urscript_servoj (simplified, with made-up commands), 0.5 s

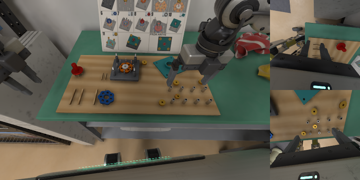R joints 93 62 -86 132 -83 92 -108, 319 -202 105, -2 4 -100, -3 -100 -4, 110. L joints 108 72 -99 127 99 -93 130, 339 277 125, 0 0 -100, 97 -25 0, 34. Torso joints 381. Base. Head -6 56. Camera 111 -8 392, 56 -6 -83, -11 -99 0
right: servoj([1.6162, 1.0788, -1.5047, 2.3046, -1.4510, 1.6003, -1.8830])
right: rq_move(0)
left: servoj([1.8798, 1.2593, -1.7271, 2.2152, 1.7257, -1.6262, 2.2661])
left: rq_move(176)
set_torso([0.381])
set_base([0.000, 0.000, 0.0000])
set_head([-0.1064, 0.9769])

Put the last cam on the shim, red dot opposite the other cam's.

right: servoj([1.6827, 1.0405, -1.5849, 2.3233, -1.4694, 1.5905, -1.8552])
left: servoj([1.8823, 1.2592, -1.7254, 2.2145, 1.7285, -1.6287, 2.2658])
set_torso([0.380])
set_base([0.000, 0.000, -0.0003])
